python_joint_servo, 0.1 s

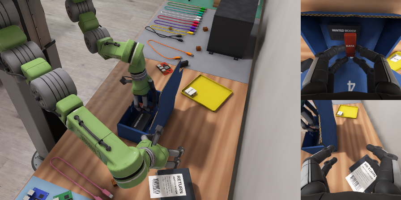R joints 19 50 29 12 93 -125 32, 676 -206 180, 8 76 -65, 100 -7 4, 78, tips 19 -47 146, 18 47 147, -18 47 147, -18 -47 147. L joints -29 -6 56 67 40 -132 -13, 519 -4 104, 26 2 -97, -5 100 0, 19, tips 18 16 146, 18 -19 146, -18 -14 147, -18 14 147. Torso joints 749. Base. Camera 827 -660 891, -29 63 -72, 90 44 3
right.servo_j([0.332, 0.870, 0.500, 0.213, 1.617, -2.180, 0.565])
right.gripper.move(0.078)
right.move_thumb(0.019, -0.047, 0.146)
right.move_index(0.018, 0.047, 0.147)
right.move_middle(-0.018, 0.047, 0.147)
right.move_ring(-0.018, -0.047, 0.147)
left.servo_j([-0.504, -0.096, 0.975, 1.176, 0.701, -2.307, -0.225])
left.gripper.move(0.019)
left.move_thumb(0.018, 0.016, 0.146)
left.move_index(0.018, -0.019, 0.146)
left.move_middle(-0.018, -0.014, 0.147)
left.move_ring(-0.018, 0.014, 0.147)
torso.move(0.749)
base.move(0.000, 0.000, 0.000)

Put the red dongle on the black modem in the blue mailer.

right.servo_j([0.331, 0.870, 0.516, 0.195, 1.615, -2.178, 0.563])
left.servo_j([-0.529, -0.077, 0.893, 1.169, 0.628, -2.190, -0.265])
left.gripper.move(0.004)
left.move_thumb(0.018, -0.009, 0.133)
left.move_index(0.018, 0.016, 0.127)
left.move_middle(-0.018, 0.024, 0.122)
left.move_ring(-0.018, -0.023, 0.123)
torso.move(0.747)
